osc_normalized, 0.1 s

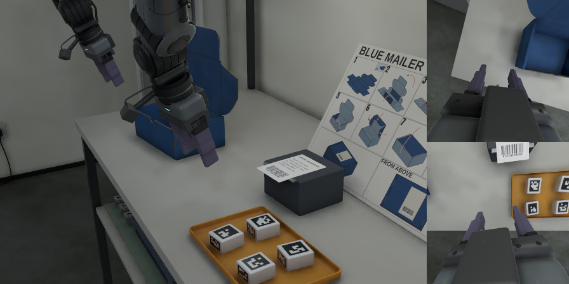R 231 -320 137, 30 3 -95, 12 -99 0, 64. L 242 245 150, 37 5 -93, 13 -99 0, 50. Base. Camera -128 -1113 511, 41 83 -38, 89 -46 -4

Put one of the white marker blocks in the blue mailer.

[-0.055, -0.163, -0.013, -0.004, 0.012, 0.001, -0.36, 0.000, 0.000, 0.000, 0.000, 0.000, 0.000, -0.07, 0.000, 0.000, 0.000]
